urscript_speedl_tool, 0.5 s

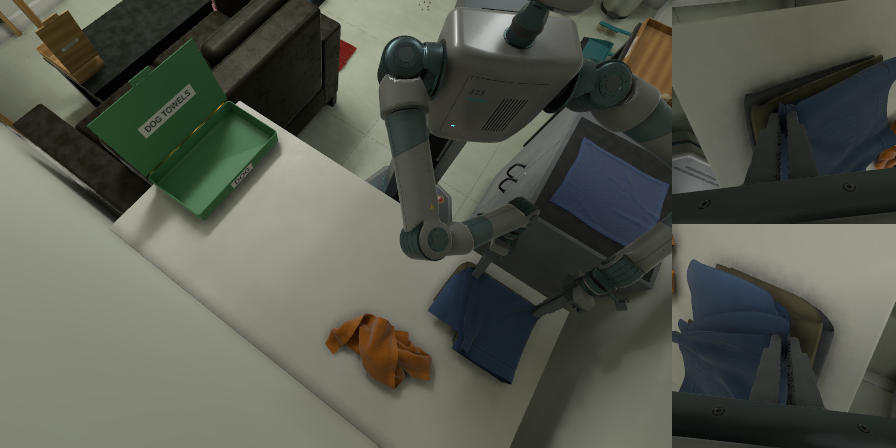R 502 1059 214, -20 84 -50, 50 53 69, 8. L 678 1056 87, -42 84 -34, -50 -53 -68, 8. Base. Camera 1112, 3 94 34, 100 -3 0

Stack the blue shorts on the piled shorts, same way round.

speedl(in_tool([-0.003, 0.009, -0.017, 0.00, 0.00, 0.00]), a=5) # right
rq_move(241) # right
speedl(in_tool([0.000, -0.009, -0.017, 0.00, 0.00, 0.00]), a=5) # left
rq_move(239) # left
set_base([0.000, 0.000, 0.000])
